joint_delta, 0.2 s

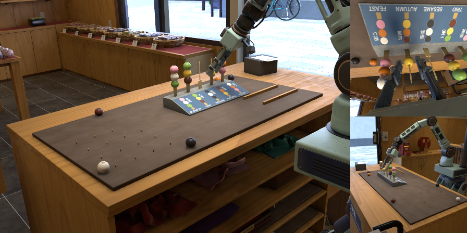R joints 13 30 -9 97 50 32 104, 668 -136 118, 56 15 -81, -30 95 -3, 41. Torso joints 300. Base. Camera -357 881 468, 73 -58 -35, -63 -77 -5

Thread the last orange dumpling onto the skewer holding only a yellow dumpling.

R476472468476458544557500 B500500500
